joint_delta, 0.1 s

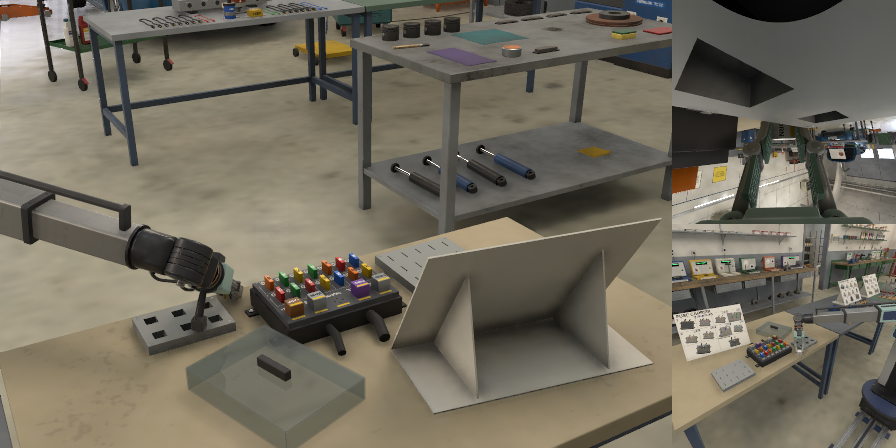R joints 49 82 188 188 48 -90 79, 706 -499 24, 50 55 -67, -74 67 0, 27. Torso joints 601. Base. Camera 234 -1824 812, 44 80 -42, 87 -49 -2

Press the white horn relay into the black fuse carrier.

R499511498498495502470474
